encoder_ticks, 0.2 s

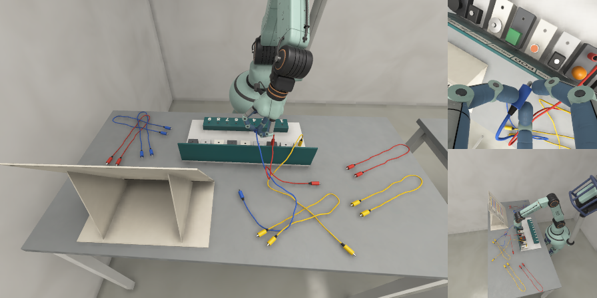R joints 10 12 103 -18 57 -76, 434 -147 187, -3 -29 -96, 24 93 -29, 16, tips 0 -14 132, 18 12 144, -9 10 133. Torso joints 255. Base. Camera 950 -306 688, -67 6 -74, 11 99 -2
2158,2185,3215,1838,2696,1189,16,0,-14,132,18,12,144,-9,10,133,255,0,0,2048

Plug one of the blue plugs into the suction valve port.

2137,2126,3325,1785,2611,1389,1,0,-9,129,16,9,142,-5,3,129,255,0,0,2048
